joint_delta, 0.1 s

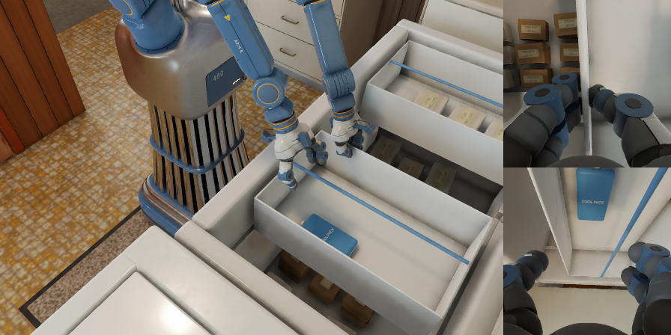R joints -4 49 -16 96 -43 5 -57, 620 -225 963, 50 0 -86, 0 100 0, 78, tips 0 -51 116, 15 50 117, -15 49 117. L joints -19 80 -15 68 -29 21 130, 631 15 834, 34 1 -94, 0 -100 -1, 0, tips 0 10 115, 15 -11 120, -15 -11 120. Torso joints 261. Camera 929 -812 1730, -40 51 -76, 78 62 0

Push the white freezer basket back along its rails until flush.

R609457582498481531433501t500500500i500500500m501501500 L460544507428523546519500t500481485i500515491m500514492
